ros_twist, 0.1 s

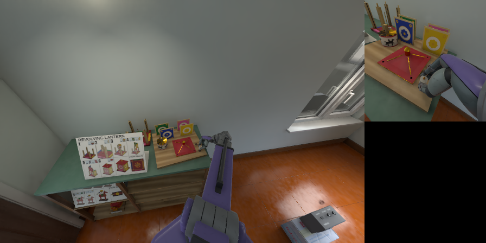R 462 -336 80, 7 46 -88, 99 -16 -1, 15, tips 15 32 122, 22 61 123, 4 62 123, -12 56 120, -27 58 108. Base. Camera 26 123 860, 64 -42 -65, -55 -84 0

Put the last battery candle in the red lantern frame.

twist: {linear: {x: -0.002, y: -0.002, z: 0.013}, angular: {x: 0.00, y: 0.00, z: 0.00}}
gripper: {position: 0.001}
thumb: {thumb_x: 0.000, thumb_y: 0.000, thumb_z: 0.000}
index: {index_x: 0.000, index_y: 0.000, index_z: 0.000}
middle: {middle_x: 0.000, middle_y: 0.000, middle_z: 0.000}
ring: {ring_x: 0.000, ring_y: 0.000, ring_z: 0.000}
little: {little_x: 0.000, little_y: 0.000, little_z: 0.000}
cmd_vel: {linear: {x: 0.000, y: 0.000}, angular: {z: 0.00}}
